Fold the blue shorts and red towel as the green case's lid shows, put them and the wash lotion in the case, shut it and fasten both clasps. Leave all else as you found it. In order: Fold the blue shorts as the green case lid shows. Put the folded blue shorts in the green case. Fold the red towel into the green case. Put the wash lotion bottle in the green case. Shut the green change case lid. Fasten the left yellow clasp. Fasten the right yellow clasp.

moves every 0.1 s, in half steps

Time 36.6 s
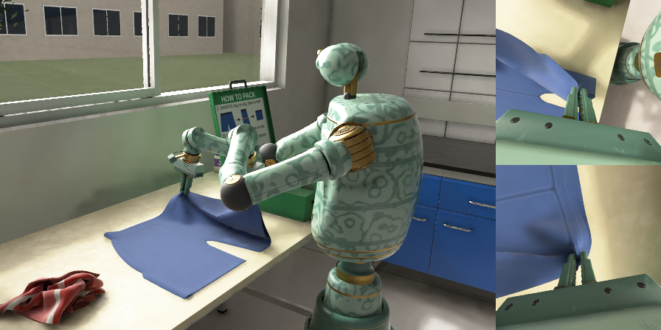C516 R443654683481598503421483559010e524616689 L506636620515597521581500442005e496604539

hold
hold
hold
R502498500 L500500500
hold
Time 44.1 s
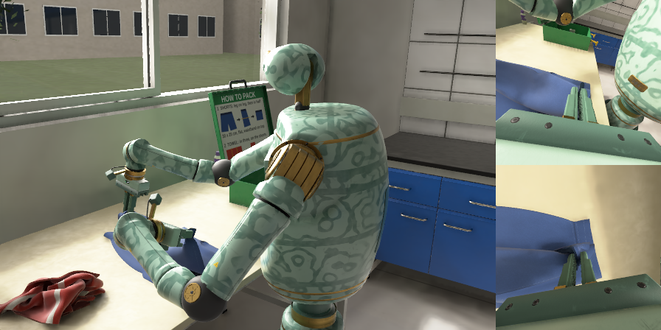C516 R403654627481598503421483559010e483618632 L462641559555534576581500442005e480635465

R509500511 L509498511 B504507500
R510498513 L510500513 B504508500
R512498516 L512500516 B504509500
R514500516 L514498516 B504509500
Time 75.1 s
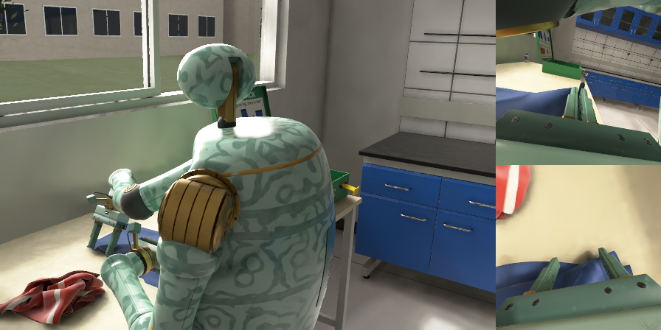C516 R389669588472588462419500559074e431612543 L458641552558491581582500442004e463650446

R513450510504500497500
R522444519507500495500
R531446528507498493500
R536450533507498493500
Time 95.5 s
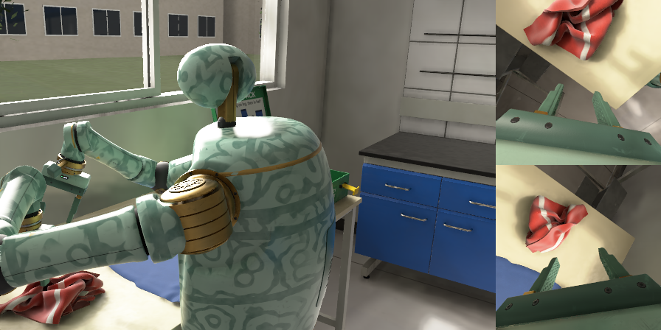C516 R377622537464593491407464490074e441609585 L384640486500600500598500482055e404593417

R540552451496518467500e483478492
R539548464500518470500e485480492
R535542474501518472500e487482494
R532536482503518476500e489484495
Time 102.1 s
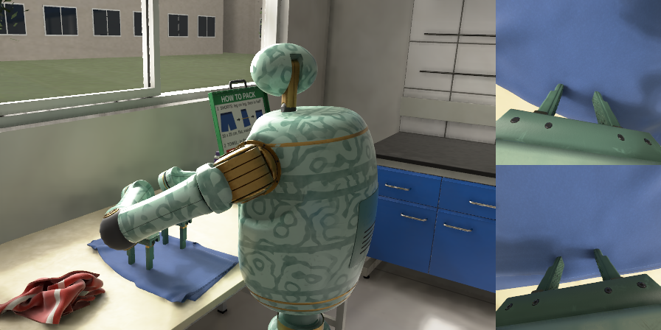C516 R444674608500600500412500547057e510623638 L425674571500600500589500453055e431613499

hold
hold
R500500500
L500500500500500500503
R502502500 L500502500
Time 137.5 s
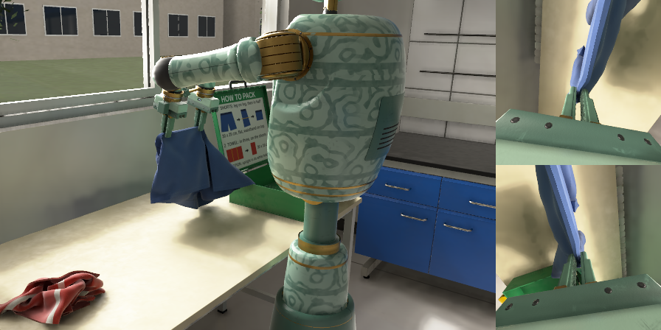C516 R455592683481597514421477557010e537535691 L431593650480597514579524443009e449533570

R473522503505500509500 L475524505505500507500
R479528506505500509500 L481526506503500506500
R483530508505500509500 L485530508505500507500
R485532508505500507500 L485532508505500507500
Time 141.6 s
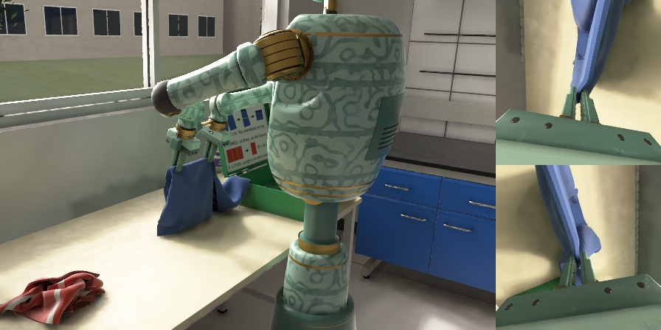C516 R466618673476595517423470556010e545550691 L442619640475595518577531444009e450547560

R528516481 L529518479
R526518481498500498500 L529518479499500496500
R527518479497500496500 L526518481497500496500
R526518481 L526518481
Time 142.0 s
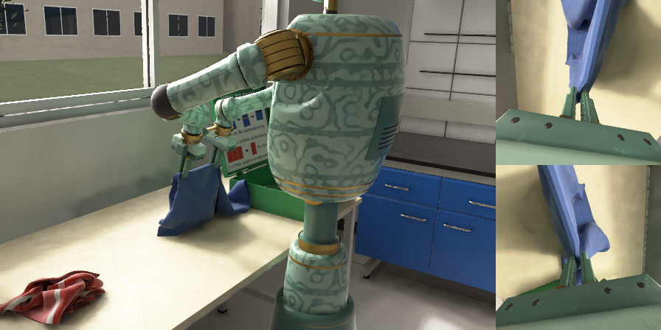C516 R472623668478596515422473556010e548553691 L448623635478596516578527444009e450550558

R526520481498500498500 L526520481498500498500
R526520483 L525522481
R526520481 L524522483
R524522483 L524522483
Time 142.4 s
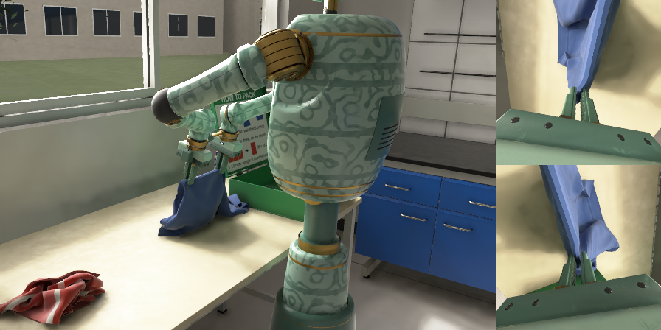C516 R478627665479597515422474557010e550555691 L454628631479597515579526444009e450552556

R524524483 L524522483
R522522483 L524522483
R524522483 L522522483
R524522483 L524524483
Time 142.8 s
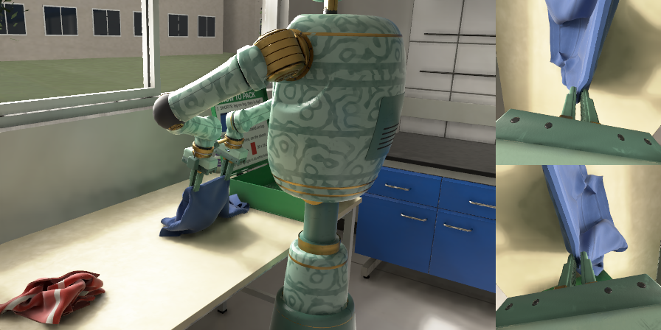C516 R482632661479597515422474557010e553558690 L458633628479597515579526444009e452555554

R524522483 L524524483
R524522485 L522522483
R524524483 L522522483
R522524483 L524522483
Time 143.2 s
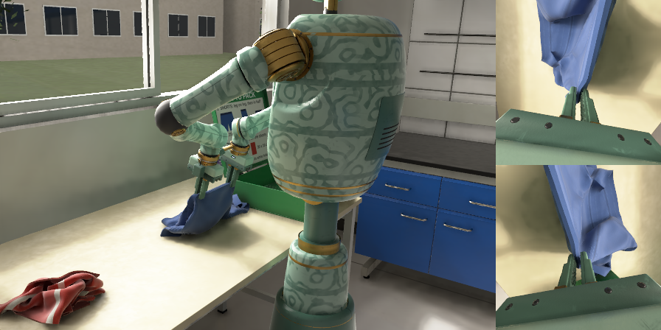C516 R487637657479597515422474557010e555562689 L463638624479597515579526444009e453559552

R522524483 L524524483
R522522483502500502500 L522524485502500502500
R524522485 L522524485
R524522485502500502500 L522524483502500502500
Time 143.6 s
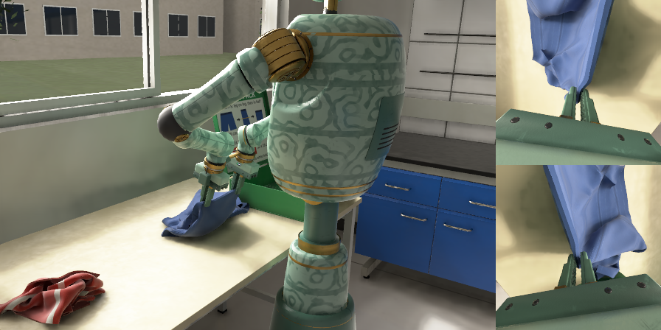C516 R492643654478596515422473557010e558565688 L468644621478596515578527444009e455562551

R524524483502500502500 L522522483502500502500
R522524483502500502500 L522524485501502504500
R522524485502500502500 L522524485e508512497
R522522485502500502500 L522524485502500502500
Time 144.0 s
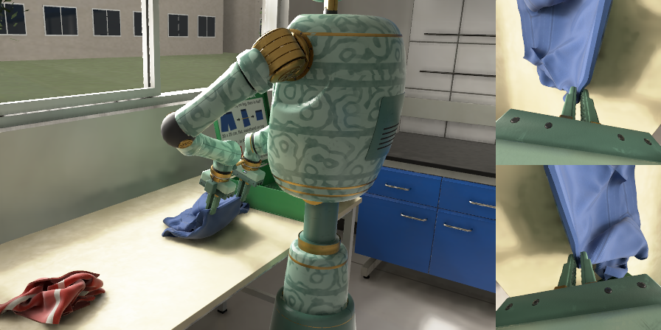C516 R497648651476596517422471556010e560568686 L473649617476596517577529444009e457566549

R522522485502500502500 L522522485504500502500
R522524483501500504500 L522524483
R522524483 L522524483502500502500
R522522485502500502500 L522524485502500502500
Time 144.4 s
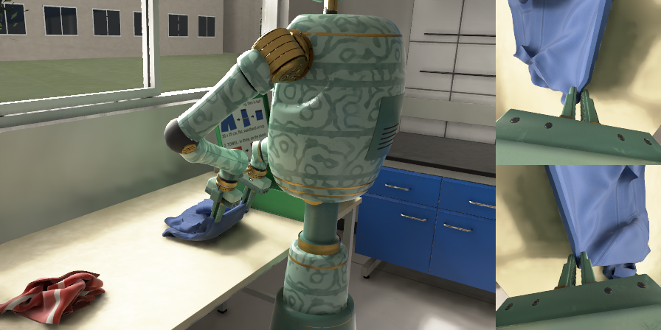C516 R501653647474595517423469556010e563572684 L477654614475595518577531444009e460569547

R524524485504500502500 L522524485502500502500
R524524485e507512489 L522524485502500502500
R524522483502500502500e507510491 L522522483501500504500
R522522483502500502500 L522522483
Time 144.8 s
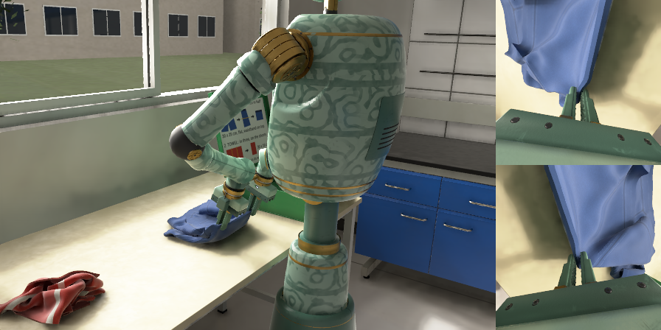C516 R505658644473594519423467555010e565575682 L481659611473594519576533445009e463573546

R522524483502500502500 L522524483502500502500
R522524485502500502500 L522524485504500502500
R522522485501500504500 L522522485
R522522483 L522522485502500502500
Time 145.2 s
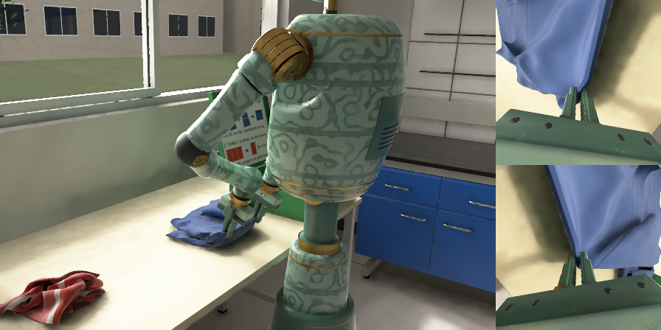C516 R511664641471593520424464555010e568578679 L486664607471593521576536445009e467577544

R520518486502500502500 L520518486502500502500
R515512492 L515514490
R507506495
R502502498
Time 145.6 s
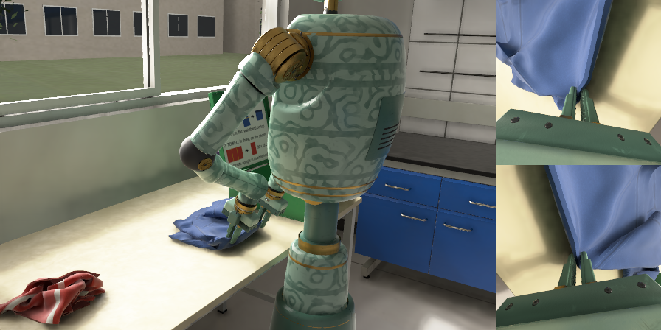C516 R513667638470593521425463554010e569580677 L489668605470593522575537446009e469579544

hold
hold
R500500500500500500530 L500500498500500502531
hold
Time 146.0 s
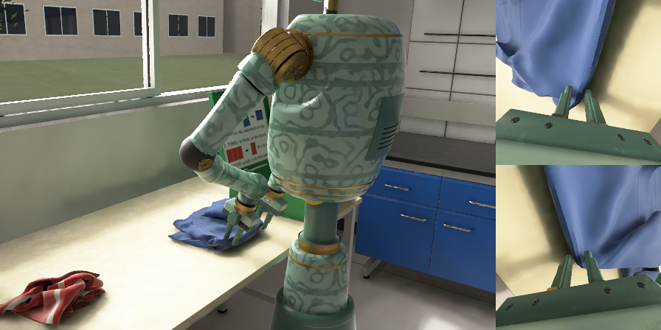C516 R513667638470593521425463554038e569580677 L489668605469593521575537446038e470579544

L502500500500500500500
hold
hold
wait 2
R502484498500500498503 L502484498500500498503e488492501
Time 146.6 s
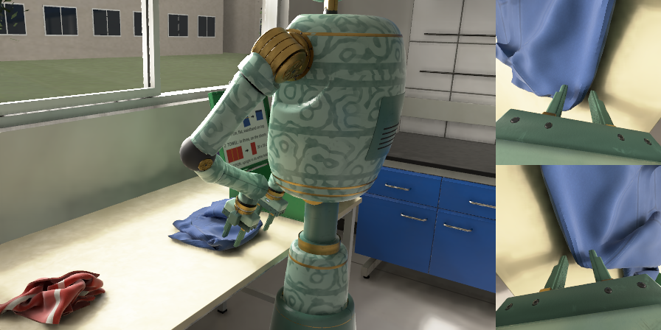C516 R513667638470593521425463554040e569580677 L490668605470593521575537446040e470579544

R504466497499500496510 L502466496499500496509
R502450502497500494500 L499452496495500493500
R495442507495500491500e492474529 L492442499493500491500
R486440516495500489500 L484440502495500489500
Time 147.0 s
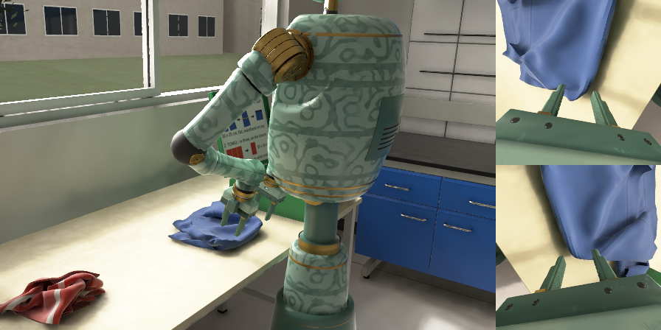C516 R513656639475595518423469555050e569577681 L489656605475595519577531444049e464575542

R479442522496500487500 L475442505495500489500
R472446529497500488500 L465444508497500490500
R466448534497500488500 L458446511497500488500
R463450536497502488500 L454450513497500488500
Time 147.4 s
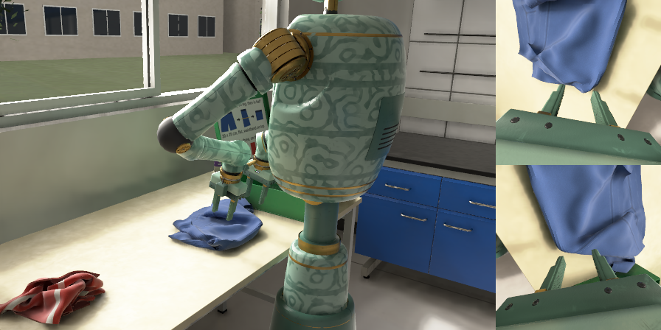C516 R507644646483597516420477556050e565570687 L481644607483597517579523444049e456567540

R463452538497502488500 L452450514496500487500
R463450540497500488500 L452450514496502487500
R463450540497500488500 L450448514497502488500
R463450538497502488500 L452450512497500488500
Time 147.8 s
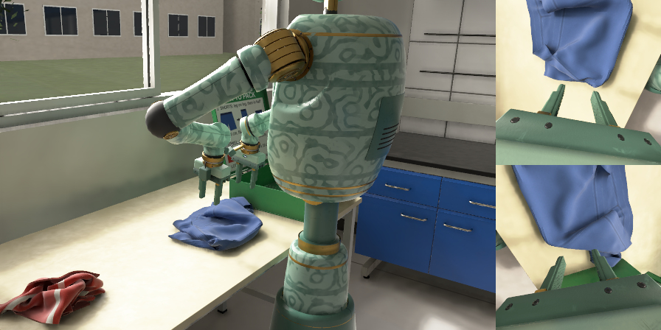C516 R499634654492599514419485557050e559563690 L471634610493599515581515443049e450557538

R461450536497502488500 L452450512497500488500
R463450538499500488500 L452450512497502488500
R463450540499500488500 L450448512497500488500
R463448540497502488500 L452448514497500488500
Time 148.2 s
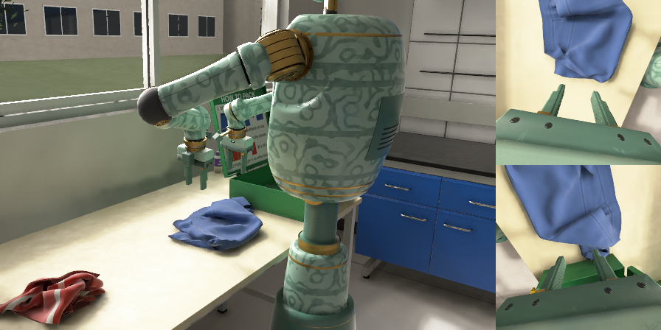C516 R492624661500599513419493558050e552555692 L462624612501599513581507442049e445549537

R463450536497502490500 L454450513497500490500
R472460531499500492500 L463460510497500492500
R479470522499500494500 L473470507499502494500
R491484511 L485484504
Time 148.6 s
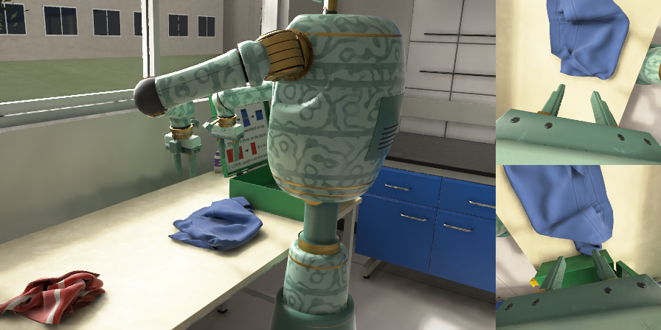C516 R486616668507599511419499558050e547549692 L453616614508599512581501442049e443544538

hold
R502500500
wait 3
R500500500
hold
hold
R500500498
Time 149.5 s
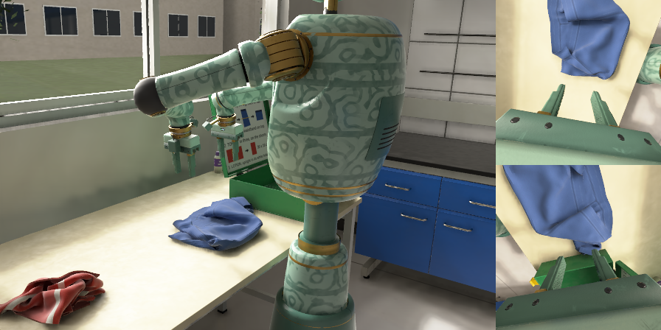C516 R485615668507599511419499558050e546549692 L453615615508599512581501441049e443543538

hold
hold
R500498504500508500500 L502498502498494500500
R499498508500516500500 L501498504498490500503
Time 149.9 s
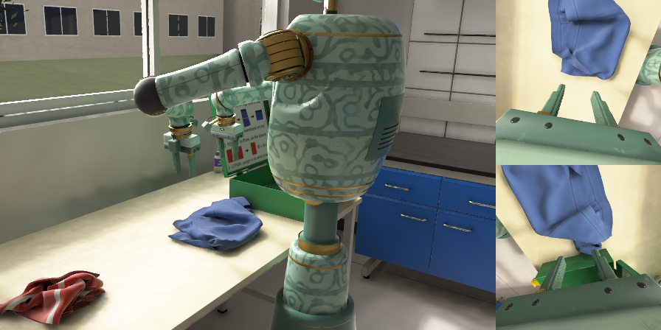C516 R485615668508599511420499560050e546549692 L453615615508599512582500443049e443543539

R497496510502526500500 L501496508498486500500
R494496513502534502500 L501496510498482500500
R494496515502538502500 L499496512498480500500
R496496516502538502500 L499496512498478500503
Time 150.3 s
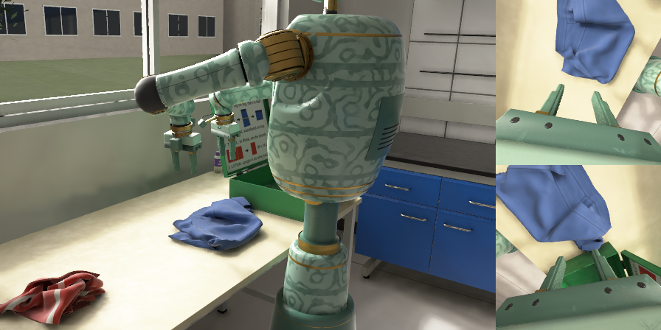C516 R484614672509599510439498579050e546547692 L452614617506599511589499455055e443543541

R496496514502536502500 L501496512498478500500
R494496513501536504500 L501496512498480500500
R494496515501538504500 L501496512498480500500
R494496515502538502500 L501496510498478500503
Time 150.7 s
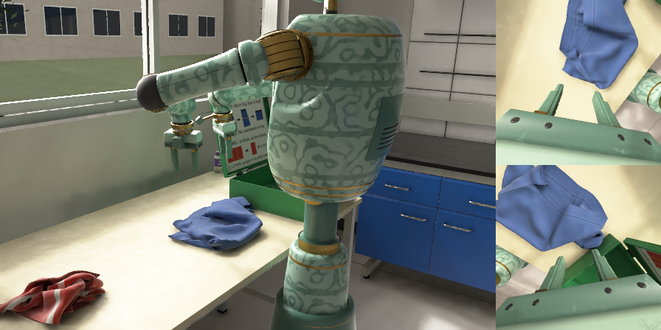C516 R483614675509599508463496593050e545546693 L452614620505599510595498470058e443542544

R494496513500536502500 L499496510498478500500e498488514
R494496513500536502500 L499496510498480500500
R496496516502538502500 L501496512498480500500
R496496516502538502500 L501496512498480500503
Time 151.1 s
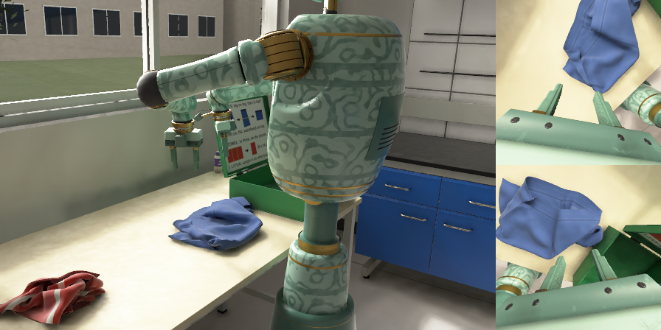C516 R481613678510599506490495599050e545545693 L452613622504600509599498485061e443540547

R494496515502536502500 L501496510498480500500
R494496513502536502503 L501496510498480500500
R494496513501538504500 L499496510498478500500
R494496515501538504500 L499496510498478500504
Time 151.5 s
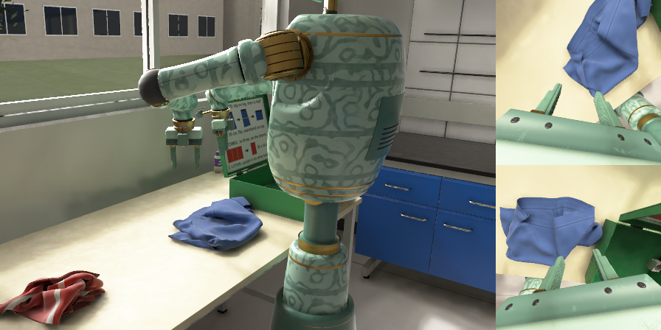C516 R480613681509599504518494598053e545544694 L452613625503600508600497501065e444540550

R494496515502536502500 L501496512498480500500
R494496513502536502500 L501496512498480500500
R494496513502538502500 L501496510498480500500
R496496516502538502500 L501496510498480500503
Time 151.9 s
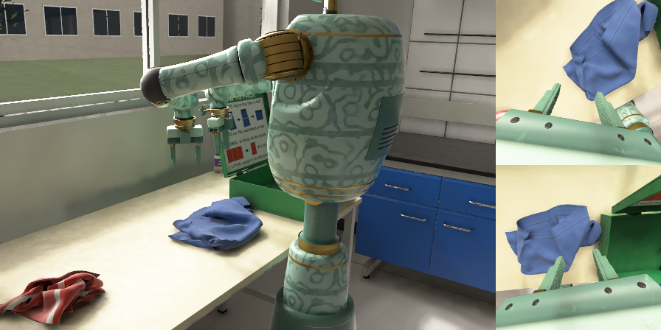C516 R479612684509600503544494589053e545543694 L452612627502600507599497516068e444539553

R494496515500536502500 L501496510498480500500
R494496515500536504500 L501496512498478500500
R494496513501536504500 L501496512498478500500
R494496515502538502500 L501496510498480500503
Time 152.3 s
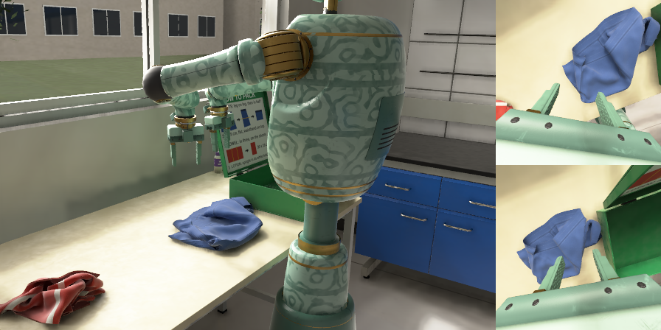C516 R478611687507600501564495576053e545542694 L452611629501600505595497530068e445538557

R494496513502538502500 L499496510498480500500
R494496513502536502500 L499496510498480500500
R494496515502536502500 L501496510498480500500
R494496515502536502500 L501496510498480500503
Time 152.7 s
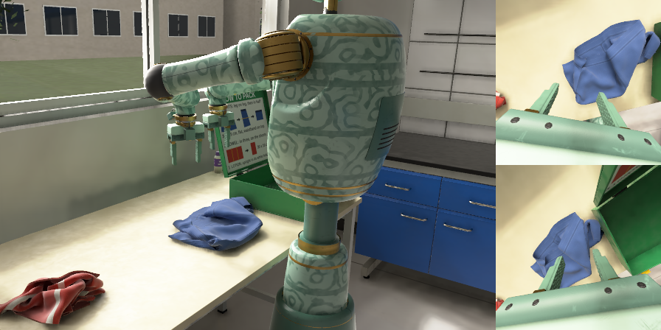C516 R476611691505600500585495553053e544541694 L452611632501600504589498546074e446537560

R494496515502538502500 L501496512498478500500
R494496513502538502500 L501496512498478500500
R494496513501536504500 L501496510498480500500
R494496515501536504500 L501496510498480500503
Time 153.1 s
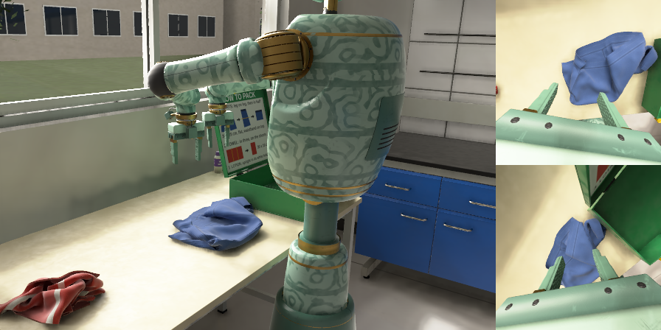C516 R475610694503600500596497527053e544540694 L452610634501600502581498559077e447536563

R494496515502538502500 L501496510498480502500
R494496515502538502503 L501496510498480502500
R494496515502536502500 L501496510498480500500
R494496515502536502500 L501496510498480500500
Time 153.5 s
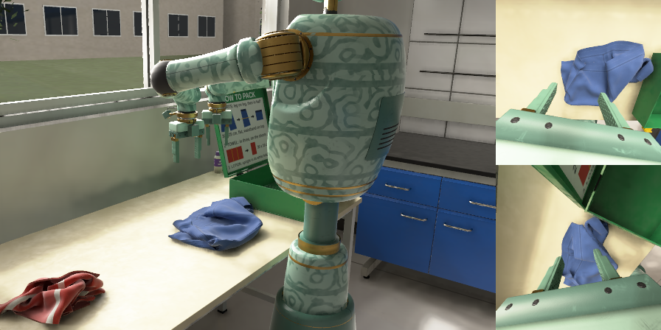C516 R473609698502600500600498500056e543539694 L452609637500600500571500571077e448535567

R495496511500530502500 L501496508498482500500
R497498508500520502500 L501496506500488500503
R500498504502510502500 L500498502500494500500
hold
